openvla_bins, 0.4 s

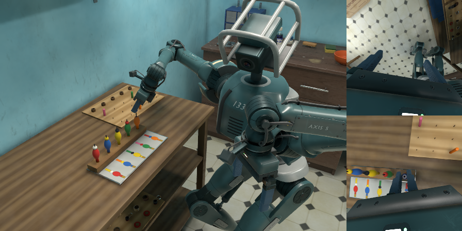R -166 -31 1349, -47 68 57, 25 -51 82, 15. L 183 173 739, 1 85 53, -33 -50 80, 110. Base. Camera 822, -2 -85 -53

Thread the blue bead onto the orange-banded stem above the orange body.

128 140 135 128 128 128 0 128 128 128 128 128 128 255 128 128 128
